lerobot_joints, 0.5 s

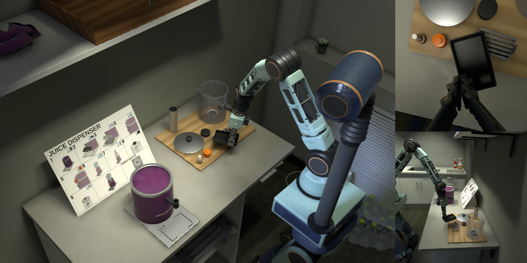R joints -8 33 -18 116 28 30 -62, 484 -36 899, 9 6 -99, 51 -86 0, 2. Torso joints 395. Base. Camera -401 1051 2245, 52 -52 -68, -69 -72 2
{"j1.pos": -7.9, "j2.pos": 33.2, "j3.pos": -17.9, "j4.pos": 116.5, "j5.pos": 28.3, "j6.pos": 29.8, "j7.pos": -61.9, "grip.pos": 1, "t1.pos": 394.8, "forward.pos": 0.0, "left.pos": 0.0, "turn_left.pos": 0.0}

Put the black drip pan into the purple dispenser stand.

{"j1.pos": -18.5, "j2.pos": 28.7, "j3.pos": -13.0, "j4.pos": 123.8, "j5.pos": 23.7, "j6.pos": 27.2, "j7.pos": -66.5, "grip.pos": 0, "t1.pos": 394.8, "forward.pos": -0.1, "left.pos": -0.1, "turn_left.pos": 0.0}
